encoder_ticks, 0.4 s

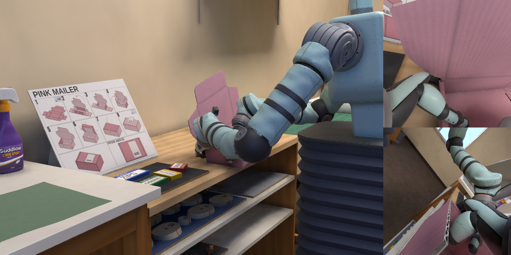R joints 38 14 -44 93 77 -73 -21, 400 84 784, 7 17 -98, -3 99 17, 12, tips 13 24 104, 17 57 104, 4 41 106. L joints 27 36 -35 98 75 -50 80, 476 63 803, -17 -88 -44, -91 -3 41, 74, tips 16 5 105, 18 -84 106, 4 -79 105. Torso joints 240. Base. Camera -342 1502 1196, 52 -83 -19, -85 -53 0
2476,2208,1546,3101,2928,1215,1812,12,13,24,104,17,57,104,4,41,106,2353,2454,1653,3165,2896,1476,2962,74,16,5,105,18,-84,106,4,-79,105,240,0,0,2048

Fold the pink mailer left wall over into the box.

2469,2216,1551,3104,2935,1219,1801,0,12,31,103,17,57,104,5,30,99,2358,2449,1649,3161,2888,1473,2967,72,13,4,105,18,-84,106,4,-78,105,240,0,42,2048
